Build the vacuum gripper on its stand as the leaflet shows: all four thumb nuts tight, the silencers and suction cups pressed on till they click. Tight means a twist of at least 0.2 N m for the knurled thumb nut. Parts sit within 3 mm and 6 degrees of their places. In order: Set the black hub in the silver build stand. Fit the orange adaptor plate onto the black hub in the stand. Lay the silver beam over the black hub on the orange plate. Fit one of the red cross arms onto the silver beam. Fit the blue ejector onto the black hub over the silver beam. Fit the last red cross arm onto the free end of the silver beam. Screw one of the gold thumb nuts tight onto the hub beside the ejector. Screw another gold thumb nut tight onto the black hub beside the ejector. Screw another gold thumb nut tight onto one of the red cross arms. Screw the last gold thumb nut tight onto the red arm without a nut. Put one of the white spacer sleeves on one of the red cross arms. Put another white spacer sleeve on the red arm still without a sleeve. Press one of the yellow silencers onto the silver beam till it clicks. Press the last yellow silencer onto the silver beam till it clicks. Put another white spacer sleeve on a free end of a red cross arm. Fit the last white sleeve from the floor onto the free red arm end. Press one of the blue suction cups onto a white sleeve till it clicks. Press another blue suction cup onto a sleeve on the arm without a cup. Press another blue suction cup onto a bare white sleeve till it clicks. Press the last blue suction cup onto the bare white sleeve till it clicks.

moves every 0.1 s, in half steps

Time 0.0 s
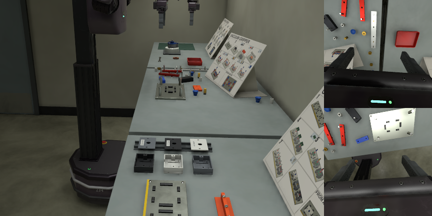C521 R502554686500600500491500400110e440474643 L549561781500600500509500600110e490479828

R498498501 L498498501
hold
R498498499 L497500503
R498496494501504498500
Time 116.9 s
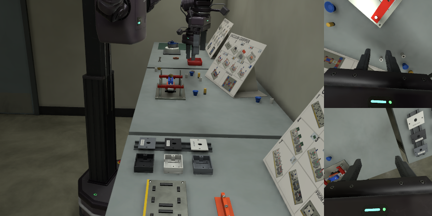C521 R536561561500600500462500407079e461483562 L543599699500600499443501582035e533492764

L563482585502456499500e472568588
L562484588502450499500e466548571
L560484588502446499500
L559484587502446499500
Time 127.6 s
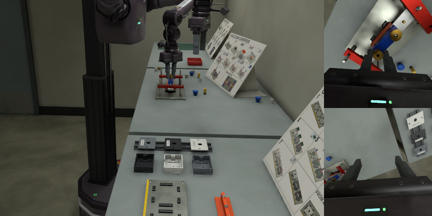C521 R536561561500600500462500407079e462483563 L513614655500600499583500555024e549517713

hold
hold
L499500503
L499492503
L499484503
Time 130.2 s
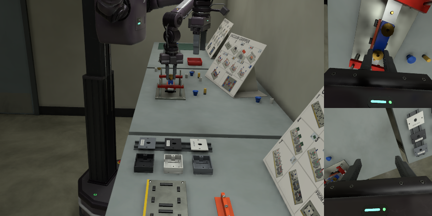C521 R536561561500600500462500407079e462483563 L514616655500600500600500510024e548514711

L499502503500608500500e493472490
L499502503500606500500
L499502503500608500500e489470487
L499500503500608500500
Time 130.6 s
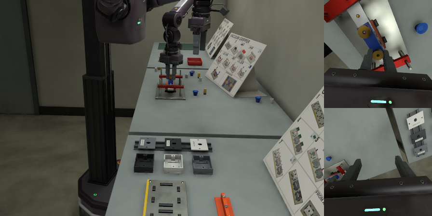C521 R536562561500600500462500407079e462482562 L514616655500600500575500433024e546508709

L499500503500608500500
L499500503500608500500e486472485
L499500503499606498500
L498500501499606498500
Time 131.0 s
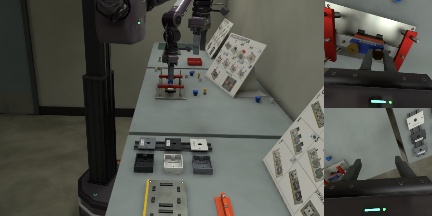C521 R536561561500600500462500407079e462482563 L514616655500600500502500400024e543501706

L498500501500606500500e480468483
L498500501500608500500
L498500501499608498500
L498500501500606500500
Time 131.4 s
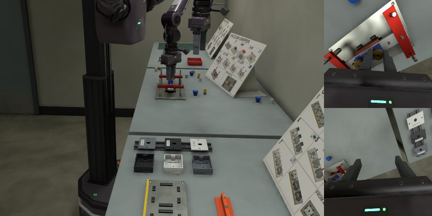C521 R536561561500600500462500407079e462483563 L514616655500600500428500431024e539495703

L498500501500608500500e477472480
L498500501500608500500
L498500501499606498500
L498500501499606498500
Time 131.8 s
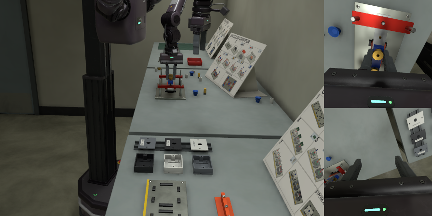C521 R536561561500600500462500407079e462482563 L514616655500600500400500506024e533489699

L498500501500608500500e486490489
L498500501500608500500e496496496
L498500501500606500500e502502499
L498500501500606500500e498500496
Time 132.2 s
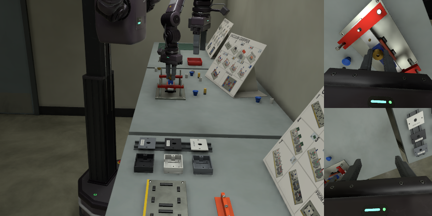C521 R536561561500600500462500407079e462482563 L514616655500600500436500577024e531487698

L498500501500606500500e499502498
L498500501500608500500e505504502
L498500501500598500510e504504500
L498500501500554500507
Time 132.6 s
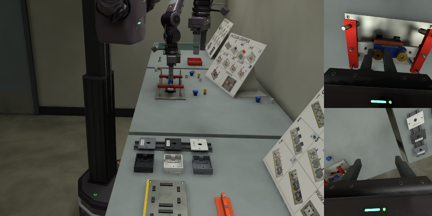C521 R536561561500600500462500407079e462482563 L514616655500600500510500599024e531487698

L498500501500502500500
L498500501499448498500
L499500503499410498500
L500498504498394501500
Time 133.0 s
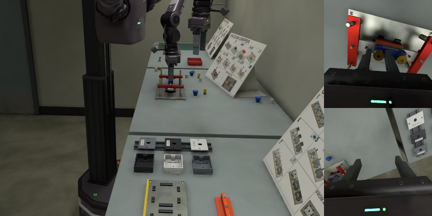C521 R536562560500600500462500407079e462483563 L513616654501600500480500598031e534490699

L500498504498392501500
L497500504500392500500
L499500503500392500500e520530512
L498498501500392500500
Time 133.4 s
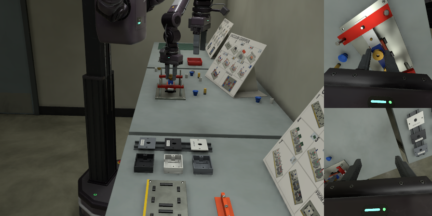C521 R536561561500600500462500407079e462482563 L514616655500600500414500551031e540496704

L498498501500392500500
L499500503499392498500
L499500503499392498500e514528511
L499500503500394500500
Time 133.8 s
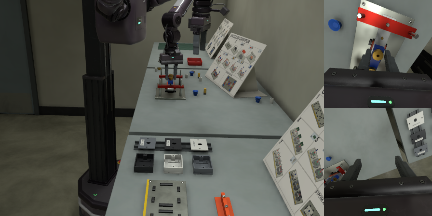C521 R536562561500600500462500407079e462482563 L514616655500600500404500470031e544503707

L497500504500394500500
L496498502500392500500e513528512
L499498503500392500500
L499500503499394498500
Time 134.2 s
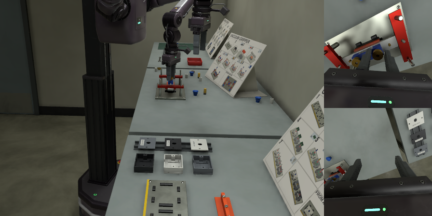C521 R536561561500600500462500407079e462482562 L514616655500600500457500410031e546509710

L499500503500392500500e506526508
L498500501500392500500
L498498501500394500500
L499498503500392500500
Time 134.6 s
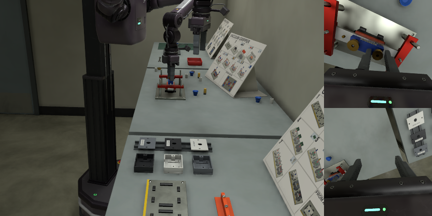C521 R536562561500600500462500407079e461483563 L514616655500600500537500407031e548516712

L499500503499392498500e505524506
L497500504499392498500e499500498
L496498502500392500500e498494496
L498498501500392500500e504504503
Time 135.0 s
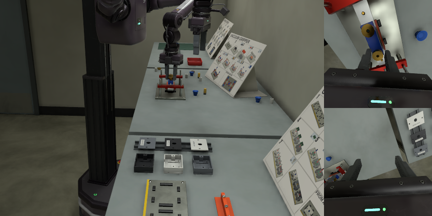C521 R536562561500600500462500407079e461483563 L514616655501600500594500465031e548518712

L498498501498392501500e501500502
L497502504498394501500e502502504
L499500503500400500469
L499498503500432500500
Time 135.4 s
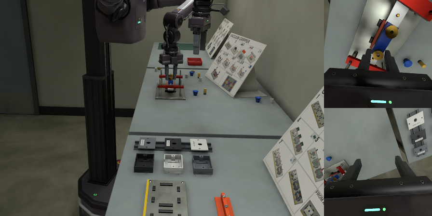C521 R536561561500600500462500407079e462482562 L514616655500600500590500543031e549519713

L497500504500468500500
hold
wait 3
L499498503
hold
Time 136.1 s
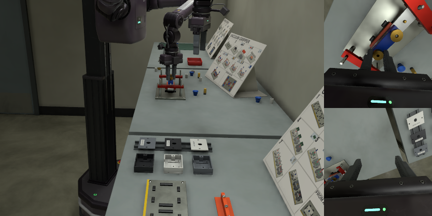C521 R536562561500600500462500407079e462482562 L514616655500600500583500555023e549521713

hold
L499500503500516500500
L499500503500538500500
L499500503500568500500e497482495
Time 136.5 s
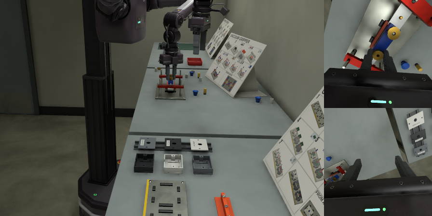C521 R536561561500600500462500407079e462482562 L514616655500600500593500536023e549520713

L499500503500594500500
L499500503500604500500
L499500503499606498500e493470490
L499500503499606498500
